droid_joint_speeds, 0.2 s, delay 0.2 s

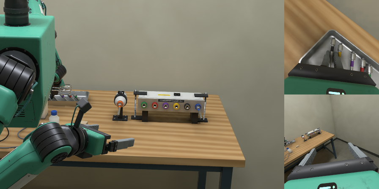R joints -28 34 56 140 -67 72 -37, 347 -357 372, 63 74 -25, 76 -65 -1, 110. L joints 56 107 -128 87 48 -35 -39, 17 870 20, -28 52 -80, 88 48 1, 15. Torso joints 770. Base. Camera 349 -1461 883, 6 94 -34, 100 -5 4

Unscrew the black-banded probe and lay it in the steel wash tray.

[0.00, 0.00, 0.00, 0.00, 0.01, 0.00, -0.01, 0.00, -0.08, 0.18, 0.24, 0.16, 0.05, -0.12, -0.18, 0.87, 0.000, 0.000, 0.000, 0.00]
